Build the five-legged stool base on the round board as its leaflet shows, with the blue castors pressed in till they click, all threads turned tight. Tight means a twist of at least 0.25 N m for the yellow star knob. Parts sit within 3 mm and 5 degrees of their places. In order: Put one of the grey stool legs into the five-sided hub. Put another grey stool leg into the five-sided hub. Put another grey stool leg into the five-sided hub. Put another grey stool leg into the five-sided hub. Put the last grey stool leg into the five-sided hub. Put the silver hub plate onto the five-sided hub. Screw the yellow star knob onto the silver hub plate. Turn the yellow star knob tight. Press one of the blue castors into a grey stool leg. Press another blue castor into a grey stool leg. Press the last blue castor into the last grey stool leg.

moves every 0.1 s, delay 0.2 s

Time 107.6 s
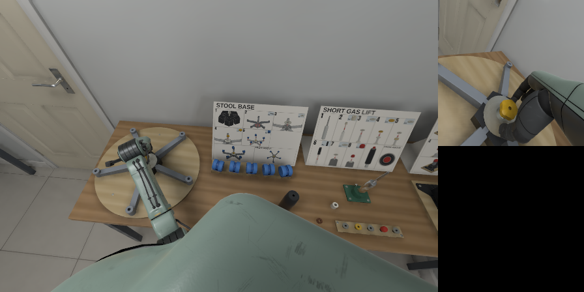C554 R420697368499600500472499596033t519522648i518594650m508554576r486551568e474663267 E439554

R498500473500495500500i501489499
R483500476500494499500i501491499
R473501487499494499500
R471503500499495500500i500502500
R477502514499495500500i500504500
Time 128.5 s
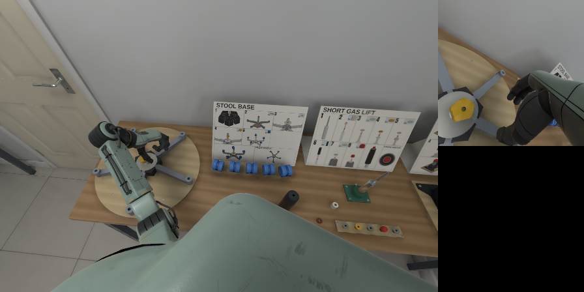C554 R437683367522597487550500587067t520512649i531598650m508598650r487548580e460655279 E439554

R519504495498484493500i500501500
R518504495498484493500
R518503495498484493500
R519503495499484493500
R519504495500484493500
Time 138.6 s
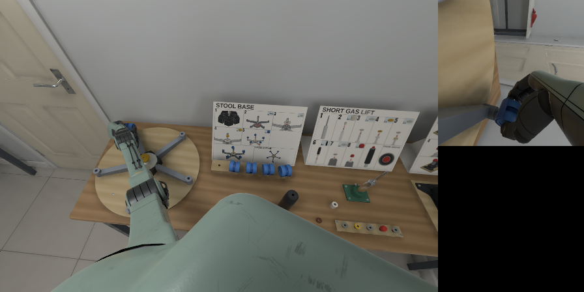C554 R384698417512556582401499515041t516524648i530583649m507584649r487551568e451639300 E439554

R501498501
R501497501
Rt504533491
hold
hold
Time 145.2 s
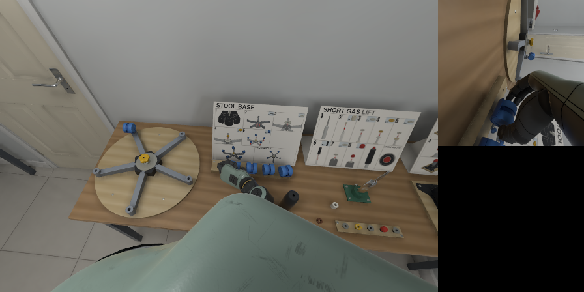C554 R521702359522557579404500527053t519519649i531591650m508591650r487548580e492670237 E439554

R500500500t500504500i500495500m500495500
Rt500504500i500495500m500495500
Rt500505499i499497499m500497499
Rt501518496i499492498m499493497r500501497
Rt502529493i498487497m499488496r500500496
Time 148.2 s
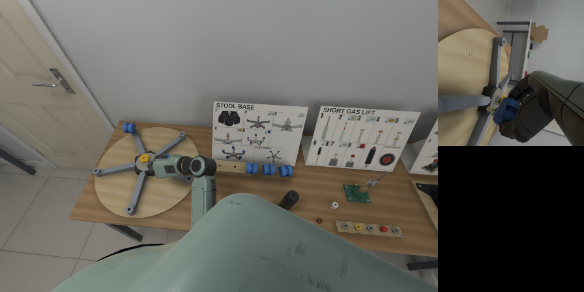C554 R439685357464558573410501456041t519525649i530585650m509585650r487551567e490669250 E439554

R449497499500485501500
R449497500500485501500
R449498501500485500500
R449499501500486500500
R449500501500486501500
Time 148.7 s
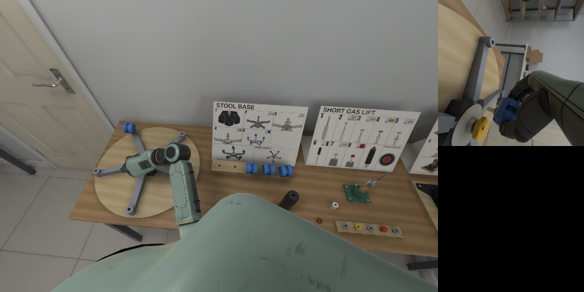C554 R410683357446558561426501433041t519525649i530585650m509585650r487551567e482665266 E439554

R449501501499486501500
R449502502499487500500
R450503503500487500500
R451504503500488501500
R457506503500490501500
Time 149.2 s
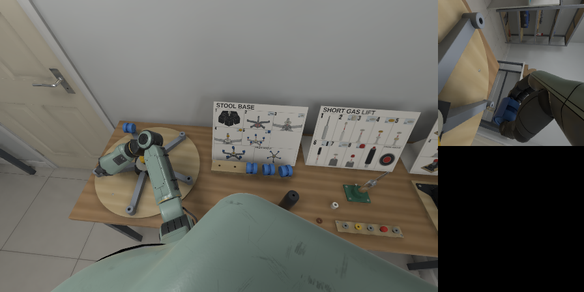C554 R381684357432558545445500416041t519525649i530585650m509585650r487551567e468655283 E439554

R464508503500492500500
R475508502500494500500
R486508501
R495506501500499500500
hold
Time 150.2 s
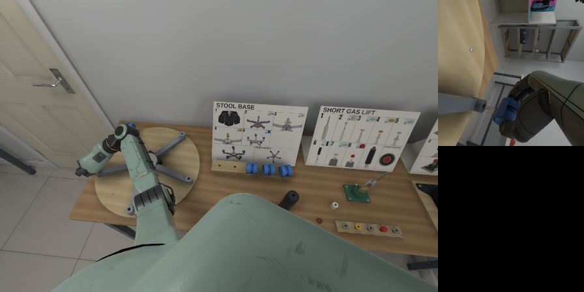C554 R361690358425558533460500408041t519525649i530585650m509585650r487551567e456643295 E439554

R501507500
hold
R500501500
hold
hold
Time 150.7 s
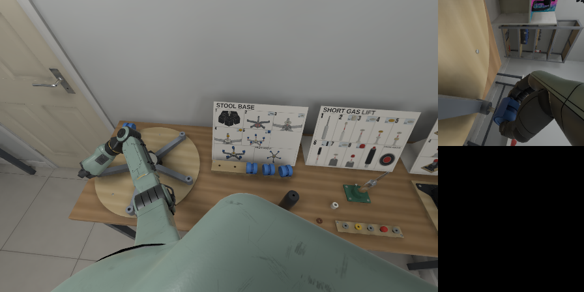C554 R361693358425558533460499408041t519525649i530585650m509585650r487551567e456643295 E439554

R504502497
R507506495
R506512496
R503515498
R501515499
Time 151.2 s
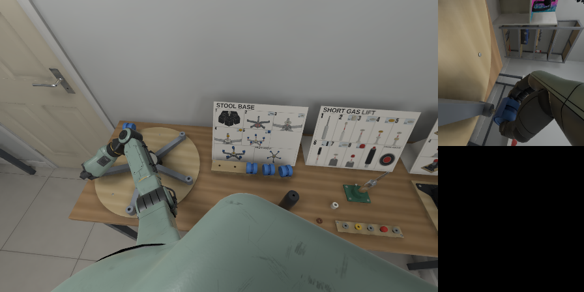C554 R363696357425558533460500409041t519525649i530585650m509585650r487551567e458645294 E439554

R500515499
R499515500
R499512500500500498500
R499505500
R499499500
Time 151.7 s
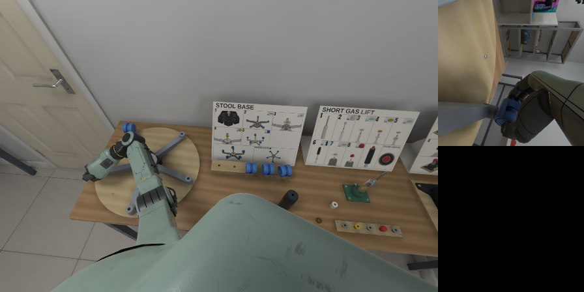C554 R363698357424556533460500408041t516525648i529584650m508585650r487551567e457645295 E439554

R499498500
hold
hold
Rt503524494i499488497m499488496
R500500501t501508499i500496499m500496499
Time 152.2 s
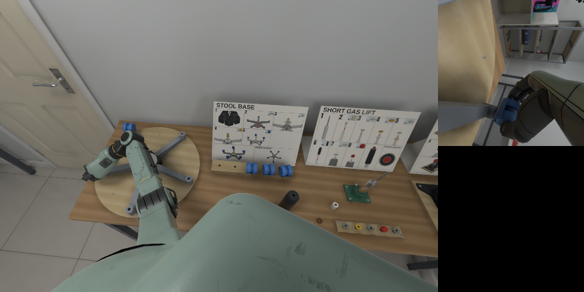C554 R364697357425558533460500408041t518525648i530584650m509585650r487551567e458645294 E439554

Rt500499500i500501500m500501500
hold
Ri500501500m500501500
R500499499t500499500
R502494499t500498500i500503500m500503500
R506488497t501494500i500507500m500507500r500499504
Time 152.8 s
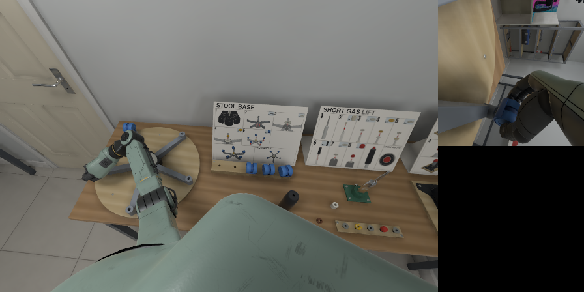C554 R364697357425558533460500409046t517522649i530587650m509587650r487551567e458645294 E439554

R513480496501501500500t502492500i500509500m499509500r500497507
R521476494500502500500t502491500i500510500m499510500r500498509
R531481495500505499500t501495500r500499507
R541489497499508499500r500500505
R548497497499510499500r500500503
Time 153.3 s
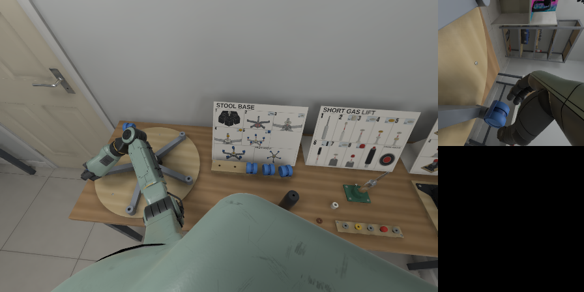C554 R373688355427558536456501410067t519513649i530598650m508599650r487549576e465653287 E439554

R552501498499511499500r500500502
R553502498499512499500
R553502498499512499500
R553503498499512499500
R553503498499512499500
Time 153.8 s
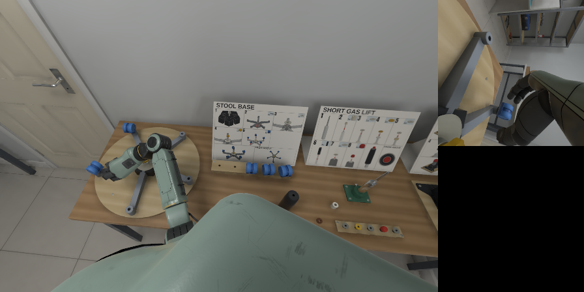C554 R402687354438561550438501421068t519512649i530599650m508600650r487549579e480663271 E439554

R554503498499513499500
R553503499499513499500
R553503499499512499500
R553503499499512498500
R553503498499513498500
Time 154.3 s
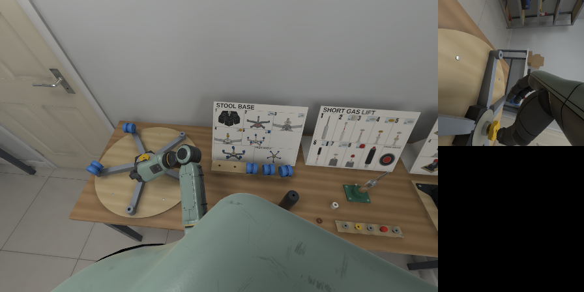C554 R432688353451562561422500438068t519512649i530599650m508600650r487549579e489668256 E439554

R553502499499513499500
R553502499498512499500
R553503499498513499500
R553503499499513499500
R553502499499513498500
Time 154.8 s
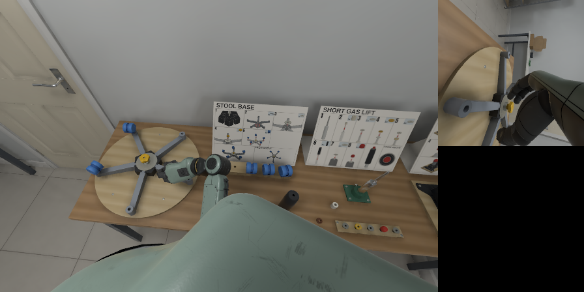C554 R461689352467565569410500457068t519512649i530599650m508600650r487549579e492669246 E439554

R553502499498513498500
R553503500498513499500
R554503500498513499500
R554503500498512499500
R553502500498512499500
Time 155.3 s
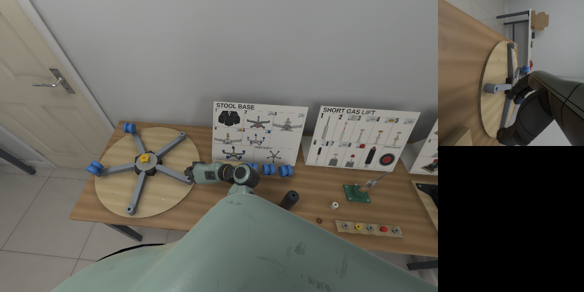C554 R491690351485567573402500479068t519512649i530599650m508600650r487549579e494670244 E439554

R553502500498513499500
R553502500498513499500
R554502500499513499500
R553503500499513499500
R549503500498512499500
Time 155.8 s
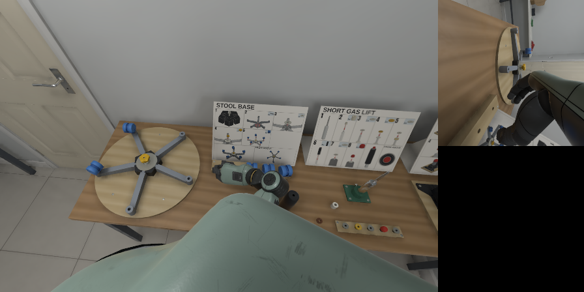C554 R521691350501569572400500502068t519512649i530599650m508600650r487549579e499669246 E439554

R537502500498509499500
R524501500499506499500
R512500500
R504500500
R501500500500501500500
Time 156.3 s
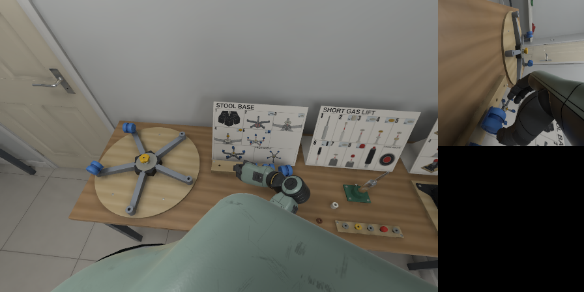C554 R538692350511570570401500515068t519512649i530599650m508600650r487549579e504668249 E439554

R500500500
R500501501t500502500i500498500m500498500
R501508505t500505500i500495500m500495500
R502516510m500495500
R503519514t500505500i500495500m500495500
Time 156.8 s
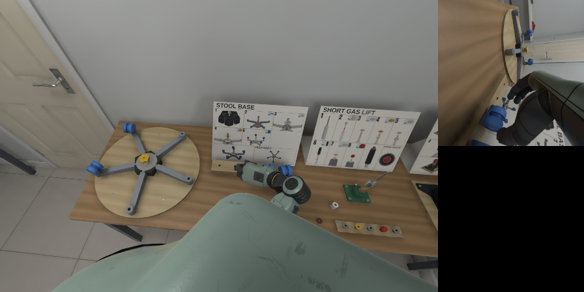C554 R539693351512570570401500516065t519514649i530597650m508598650r487549579e504668250 E439554

R504518514499499500500t500504500i500495500m500495500
R503515512t500504500i500495500m500495500
R502512509500500500500t500504500i500495500m500495500
R501506505t500504500i500495500m500494500
Rt500504500i500495500m500494500
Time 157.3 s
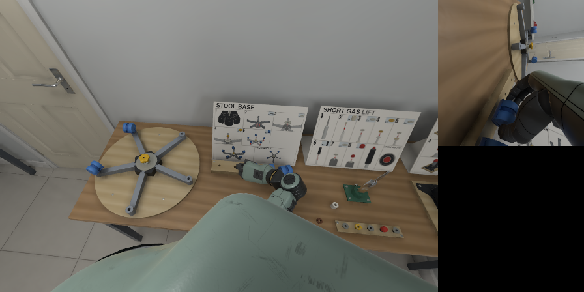C554 R541703357511571570401500515050t519520649i530589650m508590650r487549579e507667254 E439554

Rt500504500i500495500m500494500
R500500500t500501500i500499500m500499500
Rt501512498i500495499m500495498r500500499
Rt502524495i499490498m500489496r500500496
Rt503533491i499485496m499485494
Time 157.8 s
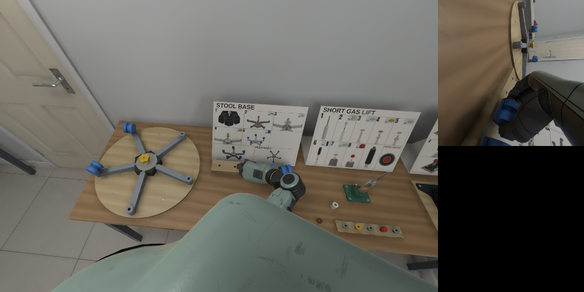C554 R541703358511571570401500516044t520523649i531586650m508586650r487549579e507667254 E439554

Rt502531492r500500496
Rt502532491i498483495m499483494r500500497
Ri498483496r500500497
R500499500r500501497
R500494500
R499487500m500484495r500501497
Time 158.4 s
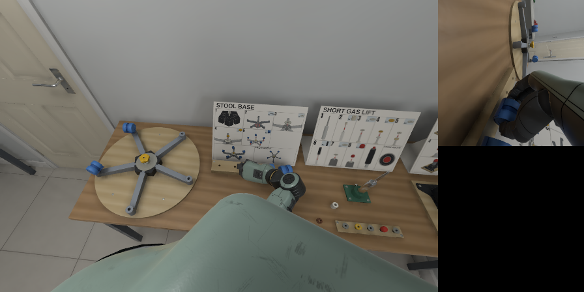C554 R541703358511571570401500516041t519525648i530585650m508585650r487549573e507667254 E439554

R495479501
R488474503501498500500r500501497
R474477506502495500500
R462484509502494500500
R455489512502493500500t503532491r500501499
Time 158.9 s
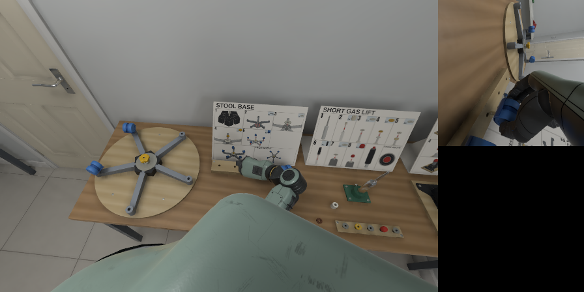C554 R537693359510570571401500514041t519525648i531584650m509585650r487550569e506667254 E439554

R453491514503492500500
R452492515503492500500
R452493517503492501500
R453494520503492501500
R455495523503492501500
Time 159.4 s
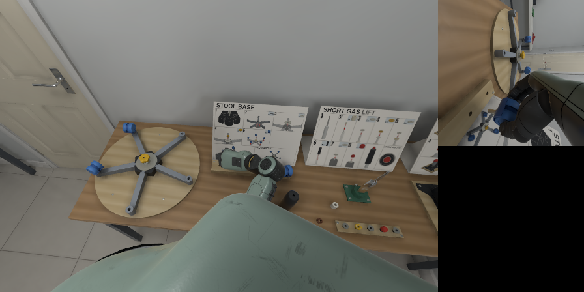C554 R511688367501567574400501500041t519525648i531584650m509585650r486552568e501667256 E439554

R457497526503492501500
R458498529503491501500
R460499532503491501500
R461499534503492501500
R462500535503492501500
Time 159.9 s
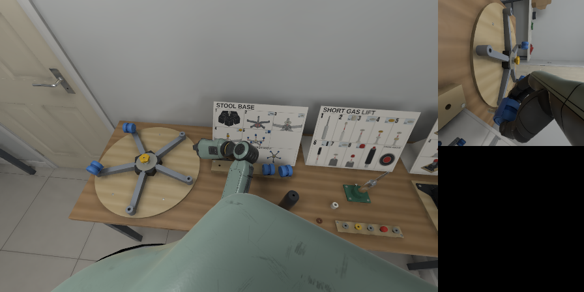C554 R486686381489564576401501485041t519525648i531584650m509585650r486552568e499665267 E439554

R463500536503492501500
R464500537503492501500
R466500537503492501500
R469502534503494501500
R474504528502495501500t504532491
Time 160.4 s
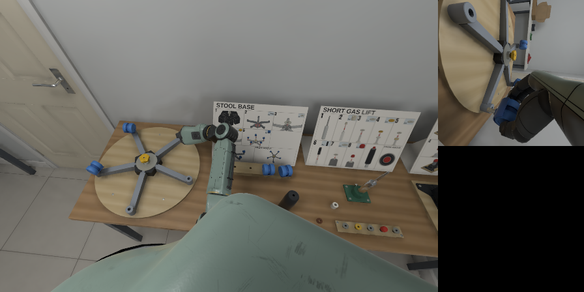C554 R465686401476560577404500470041t519525648i531584650m509585650r486552568e496656287 E439554

R484506518501497501500
R493505509
R499504503501499500500
hold
hold
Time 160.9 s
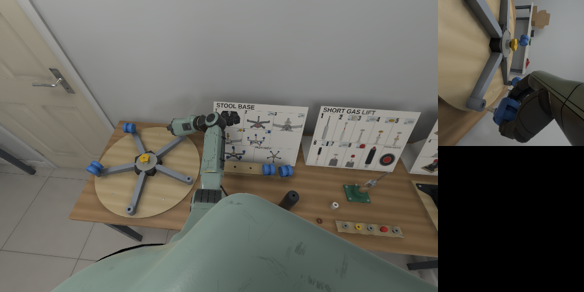C554 R455689412471558576407500464041t520525649i531585650m509585650r486552568e495650297 E439554

hold
R500502498
R501504495
R501506496
R500507498
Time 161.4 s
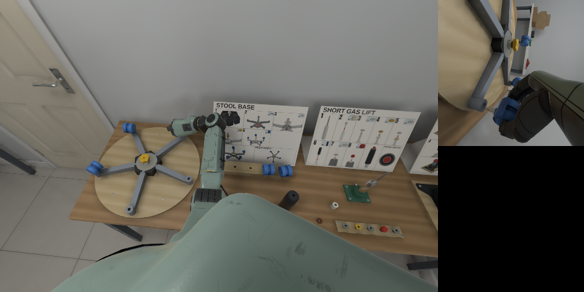C554 R455690411470557576407500464041t520525649i531585650m509585650r486552568e495650296 E439554

R500507499
R500505499
hold
hold
hold
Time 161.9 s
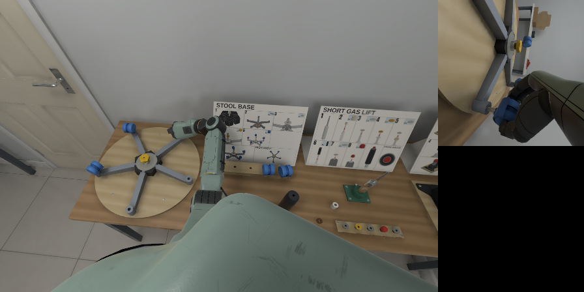C554 R456693411470557576407500464041t520525649i531585650m509585650r486552568e495650295 E439554

R501504496
R501508493
R500511494
R500513498
R500514499
